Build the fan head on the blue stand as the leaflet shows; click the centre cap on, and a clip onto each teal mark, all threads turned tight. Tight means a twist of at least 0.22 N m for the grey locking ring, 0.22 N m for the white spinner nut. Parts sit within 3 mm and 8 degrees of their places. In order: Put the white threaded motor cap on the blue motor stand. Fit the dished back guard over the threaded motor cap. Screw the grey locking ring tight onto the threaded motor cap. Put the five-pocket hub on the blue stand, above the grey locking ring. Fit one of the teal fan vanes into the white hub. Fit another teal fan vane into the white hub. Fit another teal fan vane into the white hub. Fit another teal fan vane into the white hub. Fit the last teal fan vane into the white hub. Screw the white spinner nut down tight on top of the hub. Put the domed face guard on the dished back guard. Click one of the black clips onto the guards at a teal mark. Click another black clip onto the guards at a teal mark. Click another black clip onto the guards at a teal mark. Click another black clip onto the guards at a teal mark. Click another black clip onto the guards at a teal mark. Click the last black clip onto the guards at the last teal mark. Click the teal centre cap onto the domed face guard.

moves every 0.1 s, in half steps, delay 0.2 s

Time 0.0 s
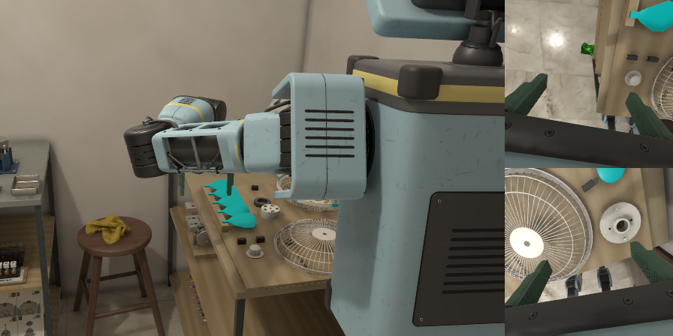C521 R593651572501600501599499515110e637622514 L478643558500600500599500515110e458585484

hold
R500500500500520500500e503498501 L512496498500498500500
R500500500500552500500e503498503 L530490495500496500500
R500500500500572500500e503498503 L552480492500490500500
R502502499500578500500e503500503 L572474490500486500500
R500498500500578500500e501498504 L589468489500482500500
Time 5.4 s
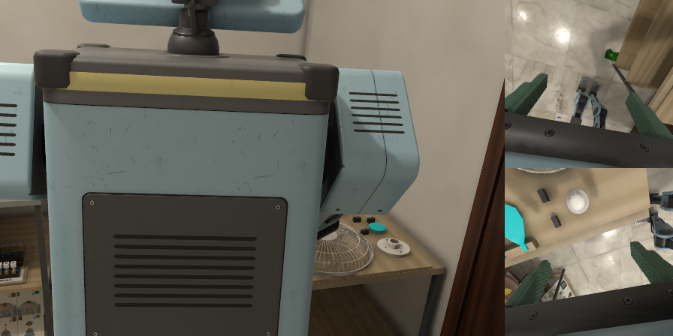C521 R491651552501600499517499401110e533622492 L412629539501600500594499533110e361586483

B499530497
B499528497
B498526498
B498524498
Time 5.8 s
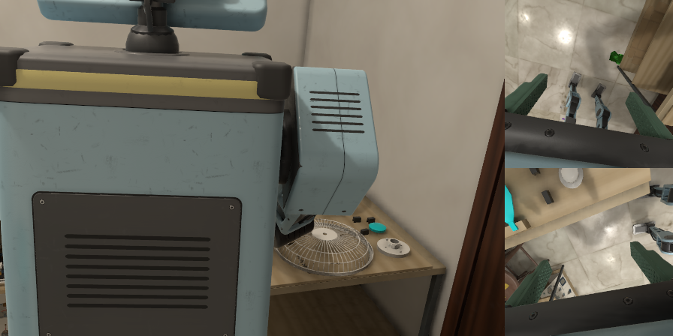C521 R481651551501600499516499401110e521622490 L401629538501600500595499532110e348586483

B499522498
B499519498
B499517499
B499515499
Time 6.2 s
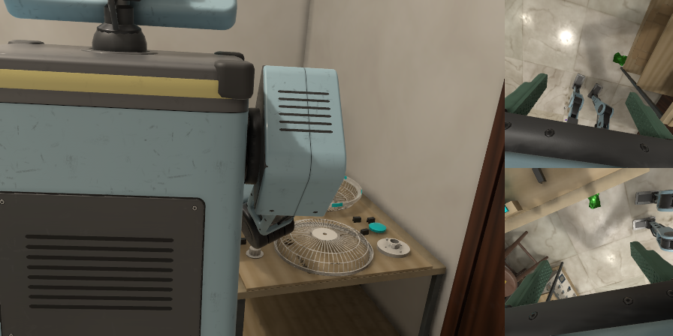C521 R472651549501600499516499401110e512622488 L392629537501600500595499532110e339586482

B500513499
B500511499
B499508499
B499506499
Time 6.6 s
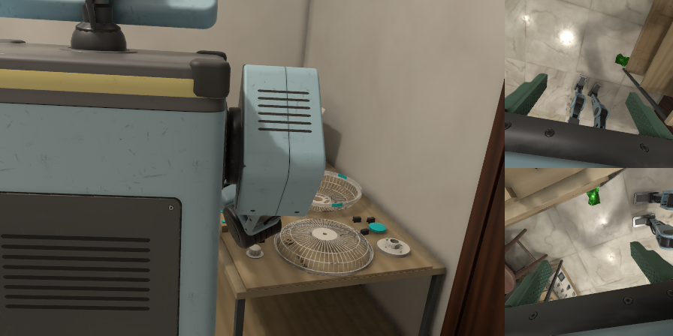C521 R466651549501600499516499401110e506622488 L386629536501600500595499532110e333586482

hold
B501501500
B506501500
B513503499
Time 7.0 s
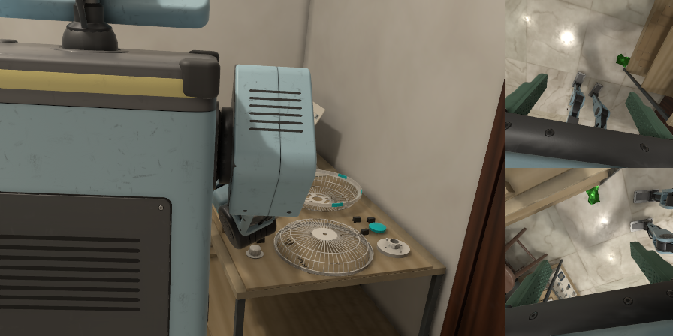C521 R465651548501600499515499401110e504622487 L385629536501600500595499532110e332586482

B520505498
B527507498
B534509497
B541511496
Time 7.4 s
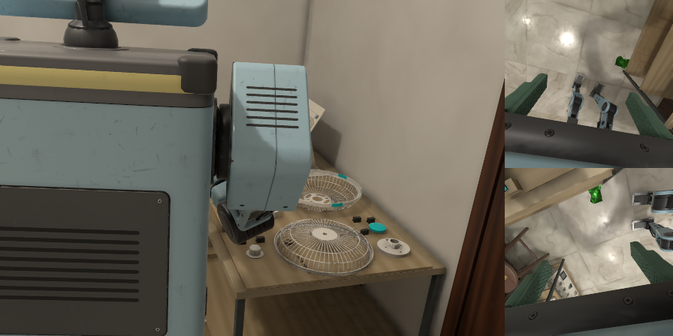C521 R463651558501600500515499401110e502622495 L383629546501600500595499531110e329586490

B546512496
B551513496
B556514495
B560514495
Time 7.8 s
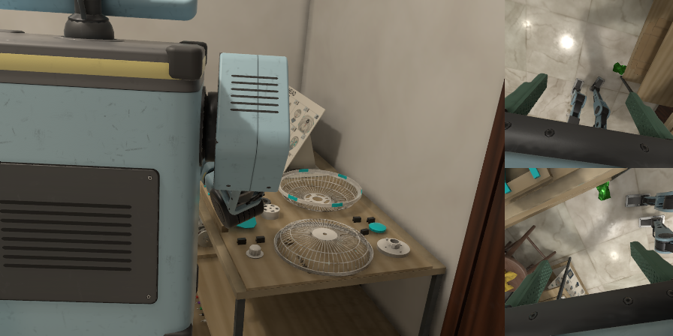C521 R459651575501600499514499401110e497622514 L378629565501600500595499530110e324586511

B563515495
B566516494
B568517494
B569517494
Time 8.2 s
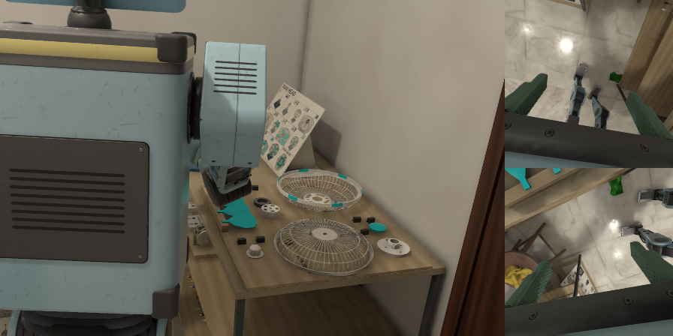C521 R453651602501600499512499401110e490622540 L373629593501600500596499528110e317586540

B568517494
B568517494
B567517495
B565516495
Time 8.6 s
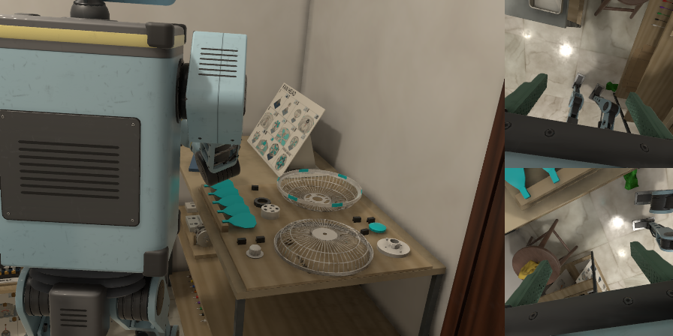C521 R447651632501600499510499401110e483622569 L366629624501600500596499527110e310586572

B561515495
B558514495
B553513495
B549512496
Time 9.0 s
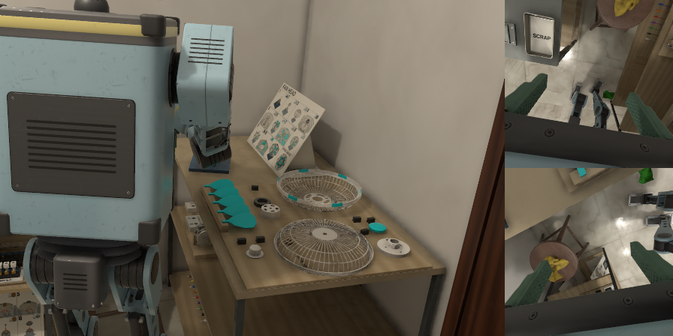C521 R442651659501600499509499400110e477622595 L361630652501600500597499525110e304586601

B543511496
B537509497
B530508497
B524506498
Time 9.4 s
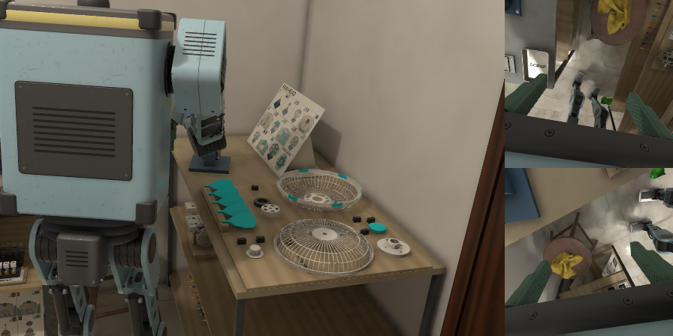C521 R438651678501600499508499400110e473622614 L358630673501600500597499524110e300586622

B516504499
B509502499
hold
hold
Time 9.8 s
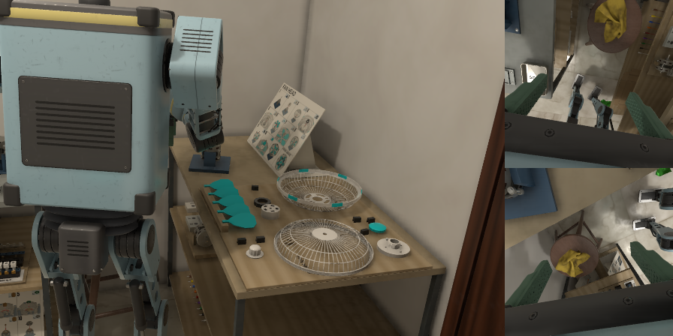C521 R437651686501600499507499400110e471622621 L356630681501600500597499524110e298586630

hold
hold
hold
hold
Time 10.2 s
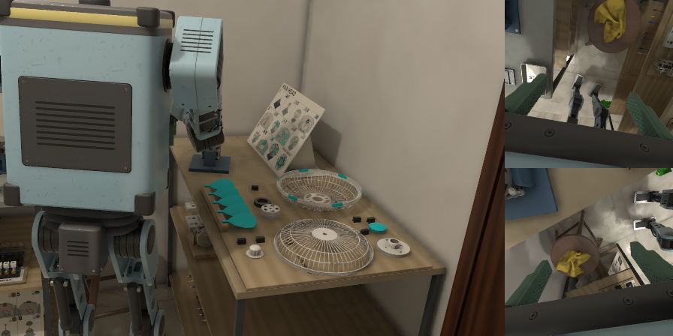C521 R437651685501600499507499400110e471622621 L357629680501600500597499523110e298586630

hold
R500498500 L500498500
R500496500e515498508 L500496500
R501496502e533498519 Le496508508
R501498502e547502529 L500498500e492516513
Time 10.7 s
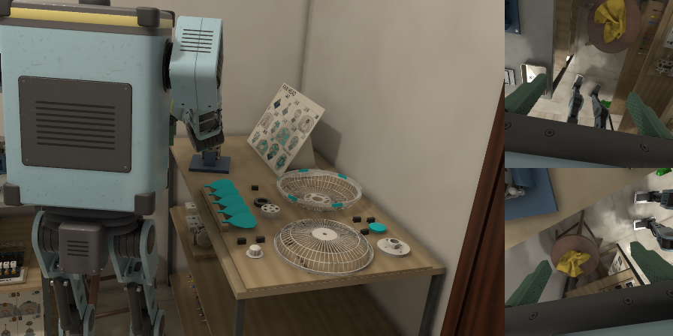C521 R437650686500600499507499400110e472621622 L356629680501600500597499523110e298586630

Re554504539 Le491522518
R500494500e556504543 Le490528522
Re552504546 Le493532523
Re549504548 Le493534525
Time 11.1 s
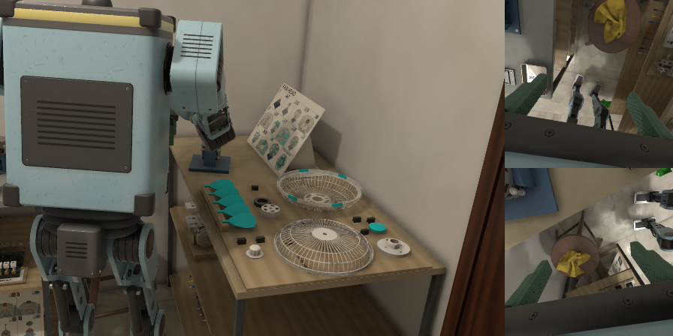C521 R437651686501600499507499400110e483622630 L357629680501600500597499523110e297591634

R500496500e542504546 L500496500e495534525
Re534506542 L500498500e497534524
Re526504536 Le500530521
R500500500e520504529 L500502500e501528516
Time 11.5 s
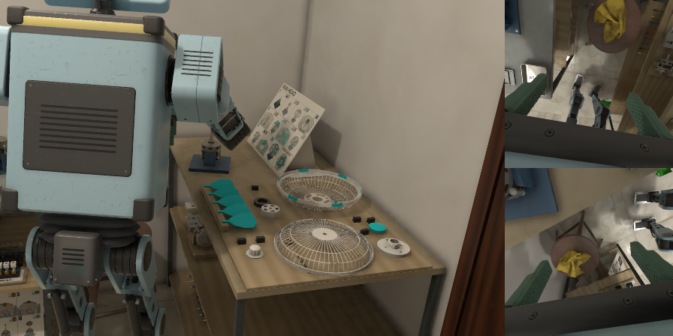C521 R437651686501600500507500400110e492624639 L357629680501600500597499523110e296598639

Re515502522 Le502522514
R500502500e509504516 Le501516510
R500502500e505502509 L500502500
hold
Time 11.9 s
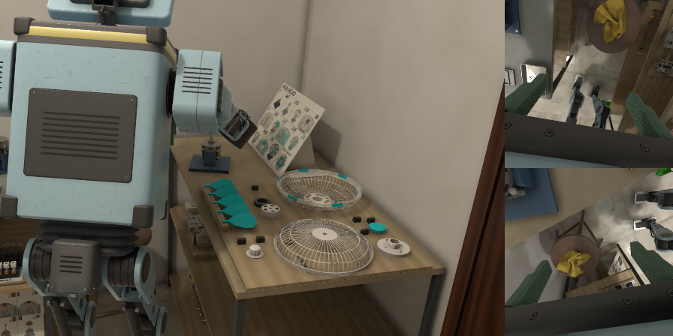C521 R437650686501600500507500400110e496624645 L357629680501600500597499524110e296603642

hold
R500502500
L500502500
hold
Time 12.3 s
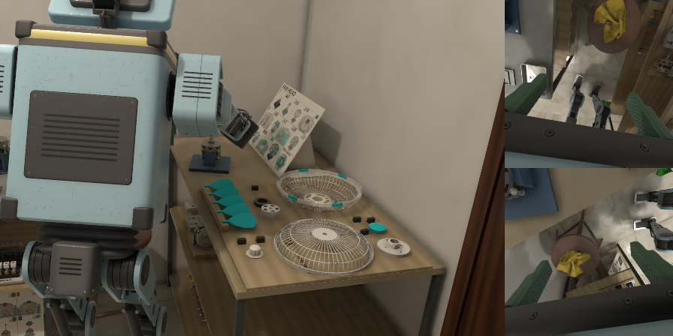C521 R437650686501600500507500400110e496624645 L357629680501600500597499523110e296604642

R500494500
R500474500e506476513
R502456499500498500460e514456519
R513448494500496500460e524450517
R529450487500490500460e542450508
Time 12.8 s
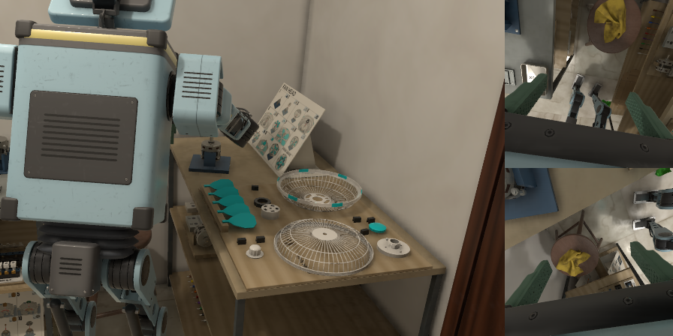C521 R438645686501600500508500400103e498620647 L356629680501600500597499524110e296604642

R561464474498482501460e576446488
R587478464498476501474e605436467
R606492456500470500500e622428447
R611500452500466500500e621426430
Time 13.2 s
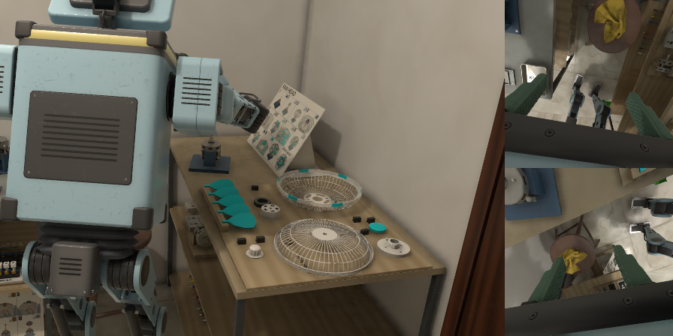C521 R450637681501600500520500402048e513607645 L356629680501600500597499523110e296604642

R612504450498462501500e608446417
R611506452499460503500e594470405
R613510452498460501500
R611512452500458500500
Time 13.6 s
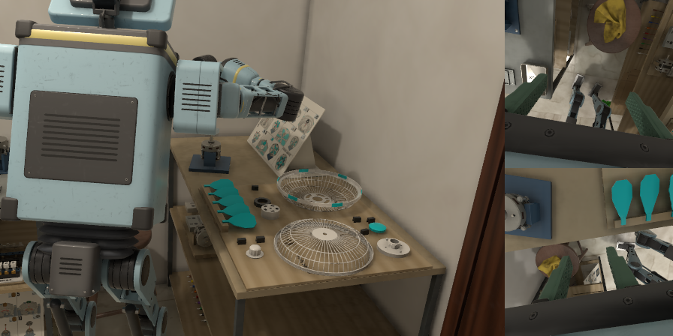C521 R474638670500600500547500411048e537596627 L356629680501600500597499524110e296604642

R609516453500456500500
R611516452500454500500
R611516452500454500500
R608516449500452500500
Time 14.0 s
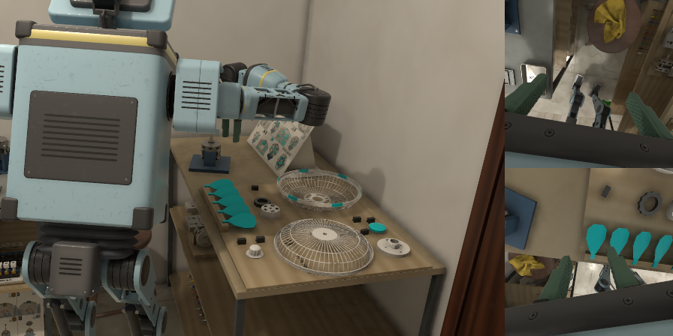C521 R495640661500600501570500428048e551592603 L357629680501600500597499523110e296604642

R605516446499450498500
R603518440499450498500
R599518435500450500500
R597516429500450500500
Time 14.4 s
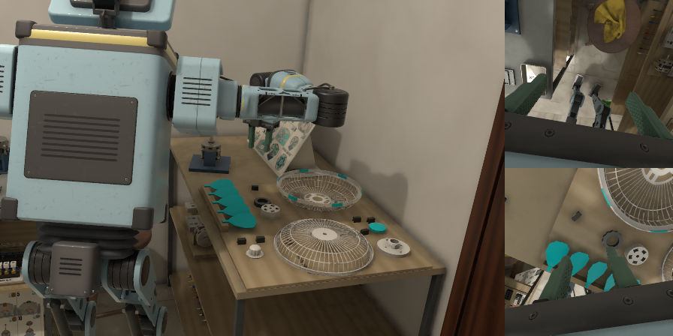C521 R519644650501600500591499458048e556583579 L357629680501600500597499523110e296604642

R594516426500450500500
R593516424500448500500e481460414
R593516424502448499500e477468421
R592516425502450499500e476472432
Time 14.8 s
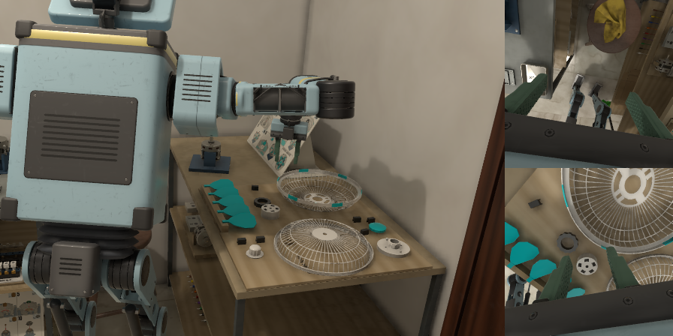C521 R540648634500600500600500495048e553572558 L357629680501600500597499523110e296604642

R591518423499452498500e476476445
R593516422499452498500e479482452
R593516422500452500500e482490462
R593516424500454500500e486496469
